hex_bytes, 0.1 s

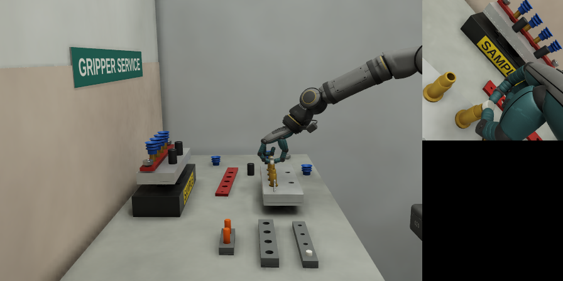R 166 304 1149, -8 100 1, -99 -8 9, 3, tips 15 27 90, 15 49 92, 6 37 57. Base. Camera 413, -1 20 98, 100 3 0

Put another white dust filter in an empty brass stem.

7FA7FB811800800800FFF800800800800800800800800800800800800
